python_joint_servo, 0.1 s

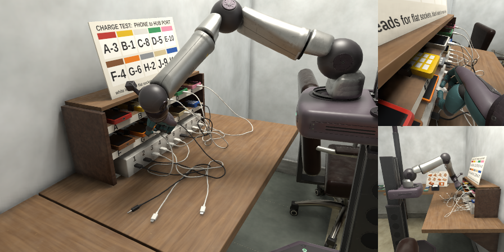R joints -7 68 47 78 93 -91 5, 602 178 107, 51 -9 -86, -16 -99 1, 2, tips 18 35 107, 18 57 108, 7 45 63, -10 43 56, -22 42 51. Torso joints 743. Base. Camera 112 922 479, 40 -84 -37, -91 -41 -5
arm.servo_j([-0.129, 1.190, 0.814, 1.367, 1.617, -1.597, 0.095])
arm.gripper.move(0.002)
arm.move_thumb(0.018, 0.035, 0.107)
arm.move_index(0.018, 0.057, 0.108)
arm.move_middle(0.007, 0.045, 0.063)
arm.move_ring(-0.010, 0.043, 0.056)
arm.move_little(-0.022, 0.042, 0.051)
torso.move(0.743)
base.move(0.000, 0.000, 0.000)

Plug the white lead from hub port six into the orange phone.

arm.servo_j([-0.127, 1.192, 0.811, 1.355, 1.612, -1.594, 0.086])
arm.gripper.move(0.000)
arm.move_thumb(0.021, 0.057, 0.093)
arm.move_index(0.023, 0.037, 0.093)
arm.move_ring(-0.010, 0.043, 0.057)
